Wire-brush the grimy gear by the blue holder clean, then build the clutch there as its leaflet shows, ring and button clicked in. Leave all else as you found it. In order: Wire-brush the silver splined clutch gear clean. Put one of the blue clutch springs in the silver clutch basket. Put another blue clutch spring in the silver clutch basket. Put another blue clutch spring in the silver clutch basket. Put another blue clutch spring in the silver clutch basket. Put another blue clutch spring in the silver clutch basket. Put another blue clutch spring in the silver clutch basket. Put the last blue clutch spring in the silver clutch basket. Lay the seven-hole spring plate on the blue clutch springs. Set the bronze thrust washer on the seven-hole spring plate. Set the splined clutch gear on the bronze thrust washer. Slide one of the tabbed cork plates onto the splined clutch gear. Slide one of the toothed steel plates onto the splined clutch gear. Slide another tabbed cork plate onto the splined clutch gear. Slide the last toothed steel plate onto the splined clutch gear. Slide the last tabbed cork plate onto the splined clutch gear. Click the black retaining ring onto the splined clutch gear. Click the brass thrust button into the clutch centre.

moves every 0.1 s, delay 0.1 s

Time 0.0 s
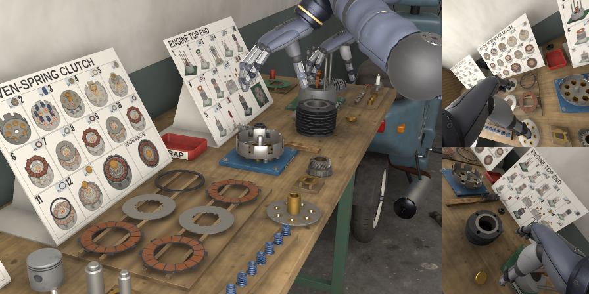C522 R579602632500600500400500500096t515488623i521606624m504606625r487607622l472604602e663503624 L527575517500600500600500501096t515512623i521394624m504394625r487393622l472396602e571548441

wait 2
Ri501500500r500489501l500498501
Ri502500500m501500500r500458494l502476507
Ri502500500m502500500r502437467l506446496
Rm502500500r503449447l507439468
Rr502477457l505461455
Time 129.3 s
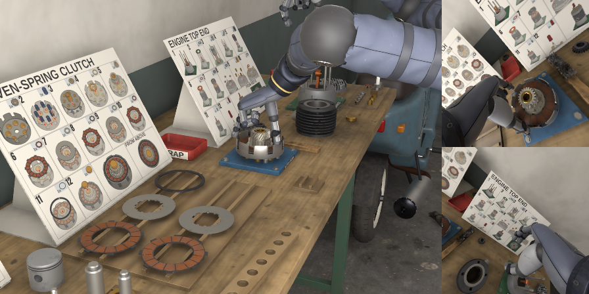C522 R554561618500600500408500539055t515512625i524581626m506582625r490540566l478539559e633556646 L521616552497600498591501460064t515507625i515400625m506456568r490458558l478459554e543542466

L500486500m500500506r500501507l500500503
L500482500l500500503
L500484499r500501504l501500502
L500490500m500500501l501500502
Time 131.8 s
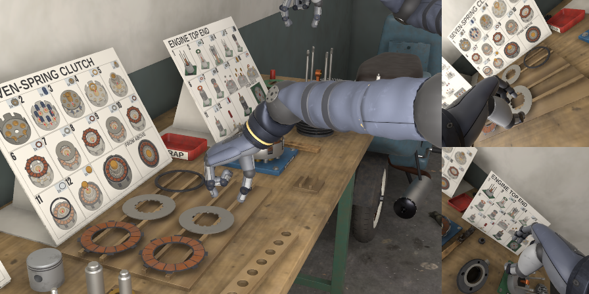C522 R554561618500600500408500539055t515512625i524581626m506582625r490540566l478539559e633556646 L502618476498600501594502466023t515479624i515427625m506456575r490460566l479461559e570553401

L499501496
L500500500
hold
L500501500
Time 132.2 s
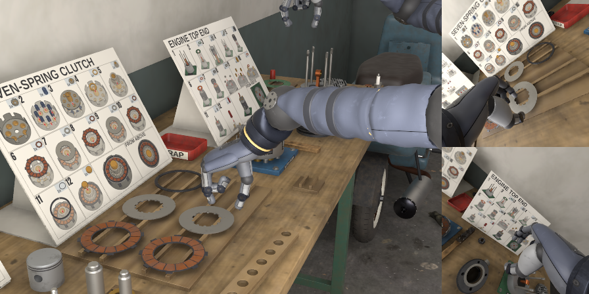C522 R554561618500600500408500539055t515512625i524581626m506582625r490540566l478539559e633556646 L502618475498600501594502466023t515479624i515427625m506456575r490460566l479461559e571553401

L500507501500499499500
L500514502
L500517501
L500517500
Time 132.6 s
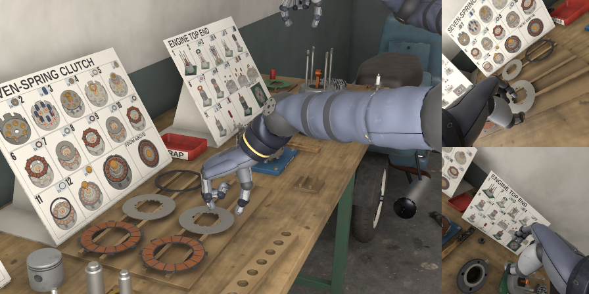C522 R554561618500600500408500539055t515512625i524581626m506582625r490540566l478539559e633556646 L502623475499600501594501467023t515479624i515427625m506456575r490460566l479461559e570554402

L500514500
L500511500
L497506501
L494501503
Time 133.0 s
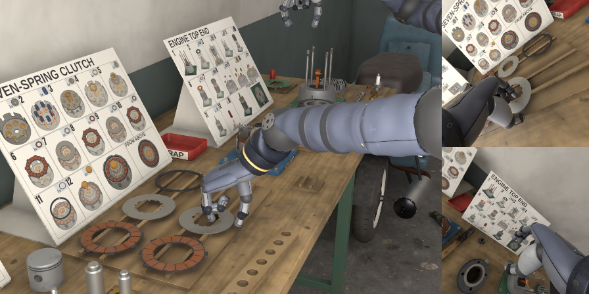C522 R554561618500600500408500539055t515512625i524581626m506582625r490540566l478539559e633556646 L501628475499600501594501467023t515479624i515427625m506456575r490460566l479461559e568555403

L492499504
L491500503
hold
L499501500
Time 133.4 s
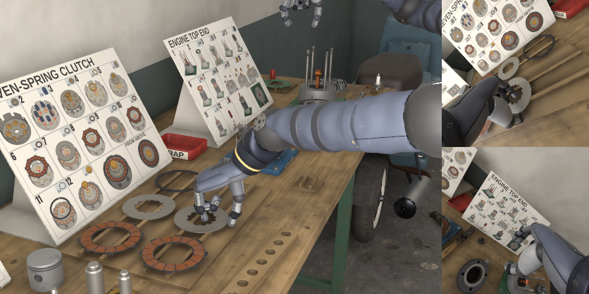C522 R554561618500600500408500539055t515512625i524581626m506582625r490540566l478539559e633556646 L498628476499600501594501467023t515480624i515427625m506456575r490460566l479461559e566555405

hold
L501501500
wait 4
Lt501495500i500505500
hold
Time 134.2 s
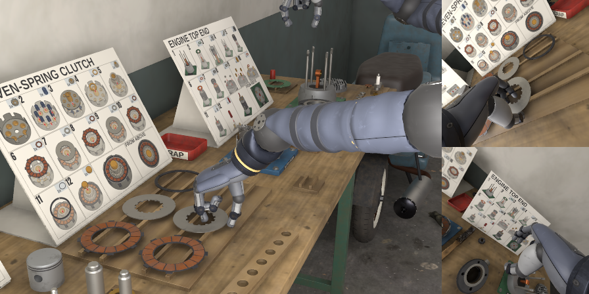C522 R554561618500600500408500539055t515512625i524581626m506582625r490540566l478539559e633556646 L498629476499600501594501467022t515479624i515427625m506456575r490460566l479461559e566555405

Lt500495500i499505500
Lt500495500i500505500
Lt500495500i500506500
Lt500495500i500506500
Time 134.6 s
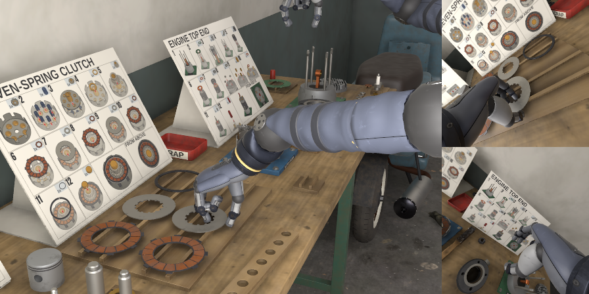C522 R554561618500600500408500539055t515512625i524581626m506582625r490540566l478539559e633556646 L499629476499600501594501467015t515475625i515434626m506456575r490460566l479461559e566555405

Lt500497500i500506500
Lt501493498i501506498m500500499r500500499
Lt501486496i502512496m500500497r500500497l500499498
Lt502481494i503516494l501500497
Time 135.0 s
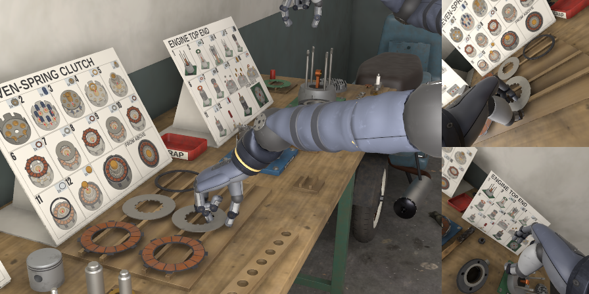C522 R554561618500600500408500539055t515512625i524581626m506582625r490540566l478539559e633556646 L499629476499600501594501467011t515473625i515438626m506456574r490460566l479461559e566555405

Lt501483495m500500497r500500497l501500497
Lt501483495i502516494m500500497r500500497l501500498
Li502516494m500500497r500500497l500500498
Lm500500497r500500497l500500498
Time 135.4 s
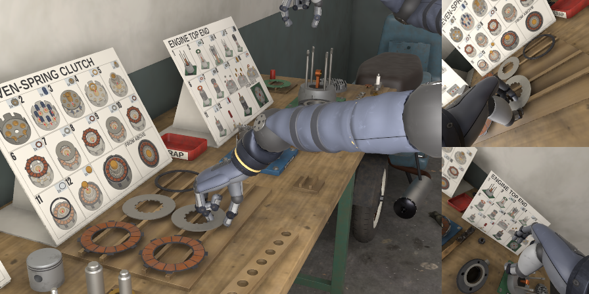C522 R554561618500600500408500539055t515512625i524581626m506582625r490540566l478539559e633556646 L498629476499600501594501467009t515471624i515439625m506456570r490460562l479461556e566555405

hold
Lm500500497r500499497l500499498
hold
Lm500500497r500499498l500499498
L500494500
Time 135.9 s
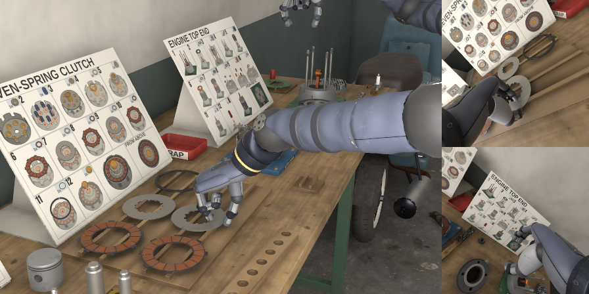C522 R554561618500600500408500539055t515512625i524581626m506582625r490540566l478539559e633556646 L498629476499600501594501467009t515471624i515439625m507456566r490459558l478460553e566555405

L501484502m500500497r500499499l500499499
L505477512500501501500e500490501
L512477526500503501500
L517479538500504502500m500499499r499499499l500499499
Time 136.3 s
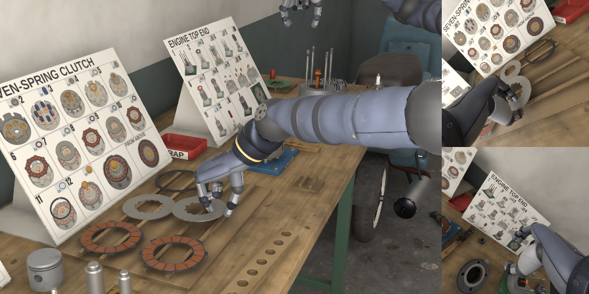C522 R554561618500600500408500539055t515512625i524581626m506582625r490540566l478539559e633556646 L500622480498600501594502466009t515471624i515439625m507456563r490459557l478459551e565552406

L519482545500504502500
L520485548501504501500e481488524
L521487548501505501500e480488528
L522488548501505502500e481488529
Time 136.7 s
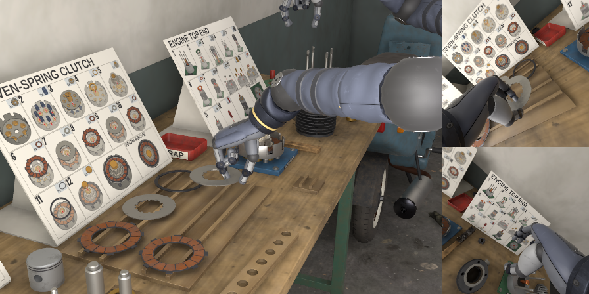C522 R554561618500600500408500539055t515512625i524581626m506582625r490540566l478539559e633556646 L509614500496600502591504460009t515471624i515439625m507455562r490458556l478458551e557547416

L522489548501505502500
L521489548501505502500
L521491548501505502500
L521492549501505502500e484490542
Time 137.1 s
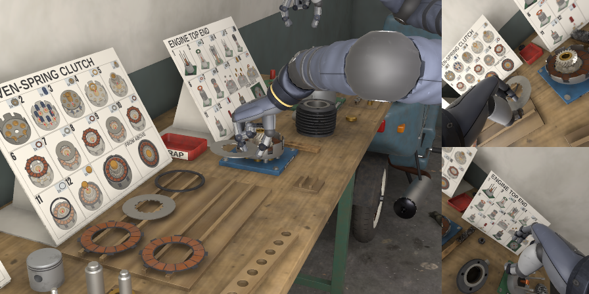C522 R554561618500600500408500539055t515512625i524581626m506582625r490540566l478539559e633556646 L518609522493600503588508453009t515471624i515439625m507455562r489458556l478458551e549543432

L522492549502504502500e487488544
L521493547502504502500
L519495543501504501500
L516497535501503501500
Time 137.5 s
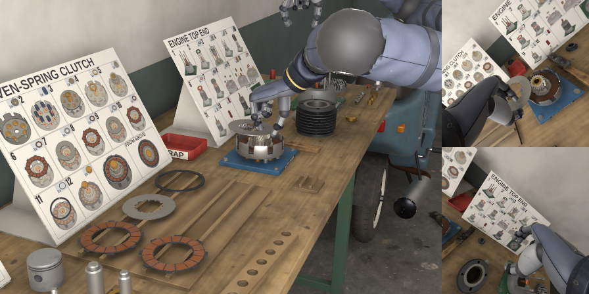C522 R554561618500600500408500539055t515512625i524581626m506582625r490540566l478539559e633556646 L527606543490599506584511447009t515471624i515439625m507455562r489458556l478458551e544540451

L512500527501503501500
L507502517
L503501507
hold
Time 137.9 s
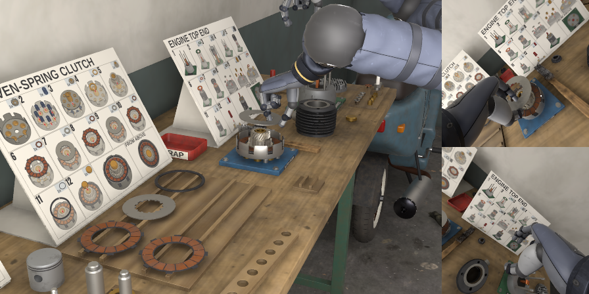C522 R554561618500600500408500539055t515512625i524581626m506582625r490540566l478539559e633556646 L532607553490599506582512445009t515471624i515439625m507455562r489458556l478458551e543541459

hold
hold
hold
L500506498503499500500e499504496
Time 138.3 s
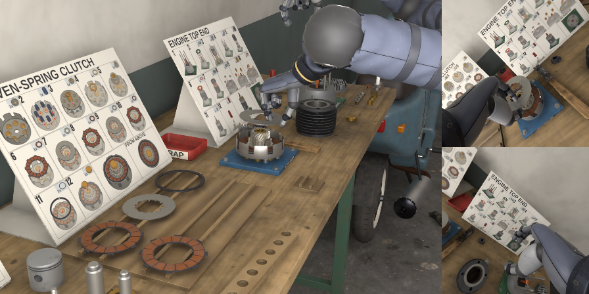C522 R554561618500600500408500539055t515512625i524581626m506582625r490540566l478539559e633556646 L532607553490599507582512445009t515471624i515439625m507455562r489458556l478458551e543541459

L500512497506498499500e498510492
L500513497e498510494
L500511498e499507500
L501506500
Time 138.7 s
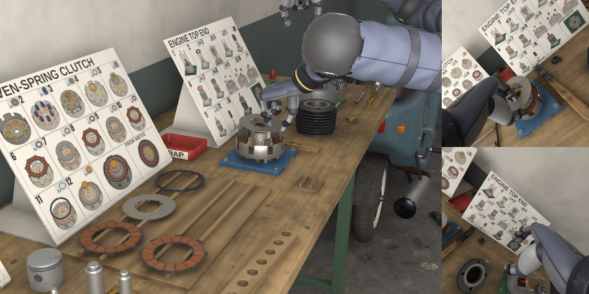C522 R554561618500600500408500539055t515512625i524581626m506582625r490540566l478539559e633556646 L532611553491599512583514447009t515471624i515439625m507455562r489458556l478458551e542545457

L501502501
hold
hold
Lt502488497i502512496r500499500
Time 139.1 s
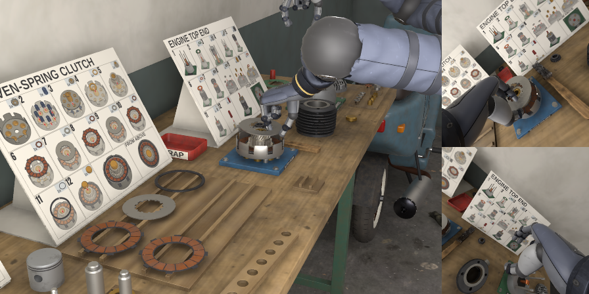C522 R554561618500600500408500539055t515512625i524581626m506582625r490540566l478539559e633556646 L532613553491599512583514447009t515471624i515439625m507455562r489458556l478458551e542545457

Lt501496499i501504499
Lt500501500i500499500r500501500
Lt500502500i500498500r500501500
Lt500503500i500497500
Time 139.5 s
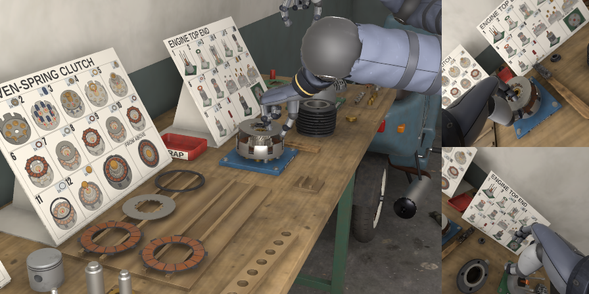C522 R554561618500600500408500539055t515512625i524581626m506582625r490540566l478539559e633556646 L532613553491599512583514447012t515473624i515437625m507455562r490458556l478458551e542545457

Lt500505500i500494500m500500501r500500501l500500501
Lt500510500i500488500m500501505r500500503l500502503
Lt500508500m500502507r500501504l501503504
Li500493500m500502508r500501507l501501503
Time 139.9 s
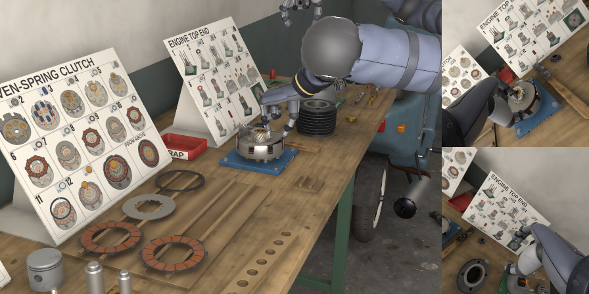C522 R554561618500600500408500539055t515512625i524581626m506582625r490540566l478539559e633556646 L532612553491599512583514447023t515480624i515428625m507456565r490458558l478459553e542545457

Lm499500506l501502503
L500499500m499499504r500500504l501502503
L500495500m500499503r500500502l501501503
L500490500r500500502
